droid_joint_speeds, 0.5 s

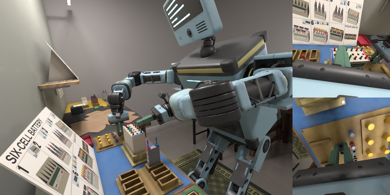R joints 120 52 -107 102 -91 76 -40, 505 -284 40, 0 0 -100, 100 0 0, 13. L joints 116 7 -108 126 8 -101 108, 466 -57 168, 93 -24 -27, -25 -97 -1, 0. Torso joints 407. Base. Camera 675 485 408, -41 -88 -22, -89 44 -10

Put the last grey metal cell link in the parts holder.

[-0.07, -0.02, -0.04, -0.03, -0.05, -0.08, 0.00, 1.00, -0.01, -0.04, 0.02, -0.04, 0.01, -0.01, -0.01, 1.00, 0.000, 0.000, 0.000, 0.000]
